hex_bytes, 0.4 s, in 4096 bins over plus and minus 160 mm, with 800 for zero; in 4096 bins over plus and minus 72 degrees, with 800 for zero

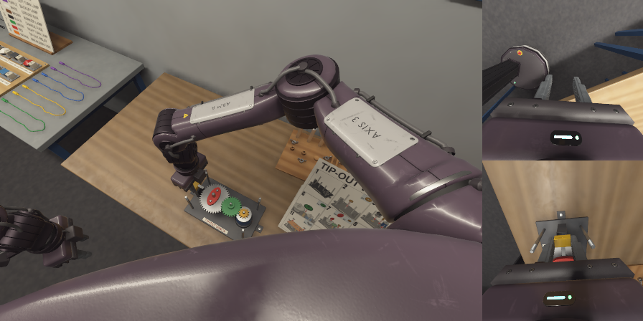R -147 650 283, 0 100 0, 49 0 87, 31. L -447 653 90, 0 100 0, -48 0 88, 41. Base. Head -10 60. Camera 1613, 0 87 50, 100 0 0

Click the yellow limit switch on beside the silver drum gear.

806800812800800800FF08008008008008008009FB800800800800800
